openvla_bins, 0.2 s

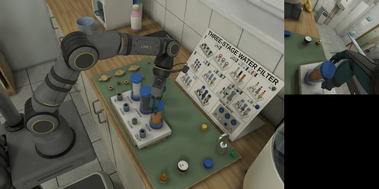R 59 39 870, 1 69 72, -43 66 -62, 62, tips 6 3 104, 19 77 106, 4 77 106. Base. Camera 822, -1 -69 -72

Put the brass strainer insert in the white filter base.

128 128 128 128 128 128 206 129 129 128 128 128 128 128 128 128 128 128 128
